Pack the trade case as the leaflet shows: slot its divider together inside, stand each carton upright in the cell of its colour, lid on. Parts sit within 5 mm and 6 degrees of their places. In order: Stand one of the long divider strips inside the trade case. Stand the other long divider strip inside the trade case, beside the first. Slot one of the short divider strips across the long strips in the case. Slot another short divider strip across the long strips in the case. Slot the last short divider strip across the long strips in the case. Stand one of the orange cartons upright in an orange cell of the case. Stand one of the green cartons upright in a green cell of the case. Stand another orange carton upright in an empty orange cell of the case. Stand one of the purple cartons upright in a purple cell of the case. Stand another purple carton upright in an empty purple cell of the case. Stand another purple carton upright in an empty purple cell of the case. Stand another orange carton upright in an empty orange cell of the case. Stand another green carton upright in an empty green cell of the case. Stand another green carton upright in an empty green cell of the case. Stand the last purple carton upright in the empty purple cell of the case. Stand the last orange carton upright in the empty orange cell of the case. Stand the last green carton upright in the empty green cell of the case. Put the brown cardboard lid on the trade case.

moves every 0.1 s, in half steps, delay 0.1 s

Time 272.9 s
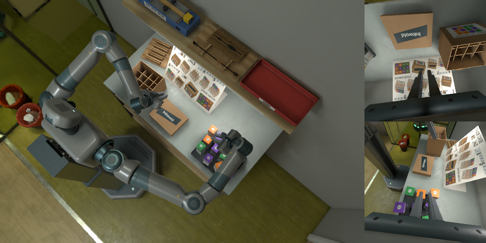C573 R526868333456582537565500576016e495825249 L457873400540579547424500565016e390782436

B490440500
B490439500
B490438500
B490438500
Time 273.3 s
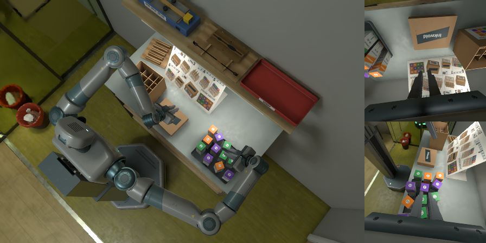C573 R542868312456582537565500576016e511825228 L473873378540579547424500565016e406782416

B490439499
B490440499
B490442500
B491445500
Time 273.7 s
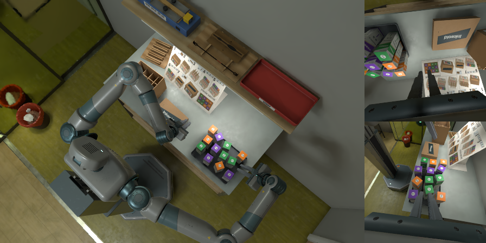C573 R559868290456582537565500576016e528825206 L490873357540579547424500565016e423782394

B491448500
B492451500
B492455500
B493460499
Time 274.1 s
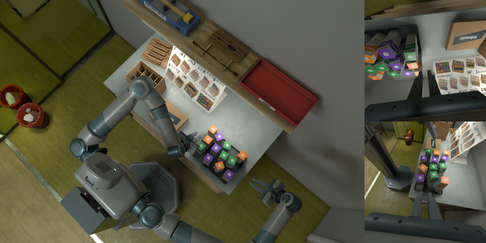C573 R573868272456582537565500576016e542825188 L504873339540579547424500565016e437782375

B494465499
B495470500
B496476500
B497482500
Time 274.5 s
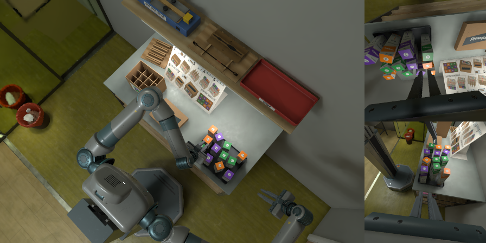C573 R582868260456582538565500576016e552825175 L513873326540579547424500565016e447782363

B498487500
B499493500
hold
hold
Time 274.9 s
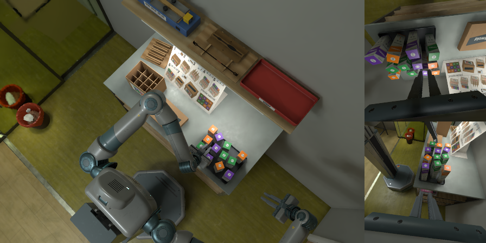C573 R585868256456582538565500576016e556825170 L516873323540579547424500565016e451782358

hold
hold
hold
L500500510498500501508
